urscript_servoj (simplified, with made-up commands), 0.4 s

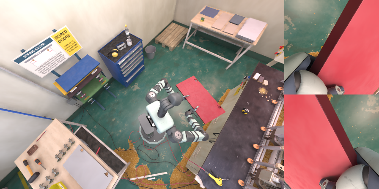R joints 72 30 59 99 -23 60 89, 592 -87 98, 97 17 19, 20 0 -98, 13, tips 13 31 102, 18 56 105, 3 56 105, -10 55 101. L joints 74 30 56 101 -24 62 89, 586 89 99, 97 -18 19, -20 -3 98, 12, tips 12 -28 103, 17 -53 105, 3 -53 105, -10 -52 102. Torso joints 820. Base. Camera -120 -134 1390, 12 39 -91, 88 -47 -8
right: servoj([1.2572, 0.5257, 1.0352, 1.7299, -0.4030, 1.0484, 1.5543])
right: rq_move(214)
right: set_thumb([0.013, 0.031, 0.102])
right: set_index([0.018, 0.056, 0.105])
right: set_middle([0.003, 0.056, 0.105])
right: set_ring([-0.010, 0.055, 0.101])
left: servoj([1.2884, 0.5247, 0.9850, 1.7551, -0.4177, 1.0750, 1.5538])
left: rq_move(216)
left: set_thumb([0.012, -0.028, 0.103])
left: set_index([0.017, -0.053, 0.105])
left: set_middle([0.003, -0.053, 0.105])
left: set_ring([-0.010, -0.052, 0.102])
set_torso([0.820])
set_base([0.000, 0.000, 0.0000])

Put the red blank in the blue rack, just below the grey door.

right: servoj([1.2753, 0.5030, 0.9650, 1.7182, -0.5212, 1.0477, 1.5180])
right: rq_move(255)
right: set_thumb([0.014, 0.050, 0.093])
right: set_index([0.017, 0.028, 0.092])
right: set_middle([0.004, 0.042, 0.098])
right: set_ring([-0.010, 0.046, 0.098])
left: servoj([1.3021, 0.5134, 0.9429, 1.7542, -0.4880, 1.0768, 1.5348])
left: rq_move(255)
left: set_thumb([0.013, -0.058, 0.087])
left: set_index([0.017, -0.026, 0.091])
left: set_middle([0.004, -0.039, 0.098])
left: set_ring([-0.009, -0.042, 0.098])
set_base([-0.016, 0.012, 0.1984])
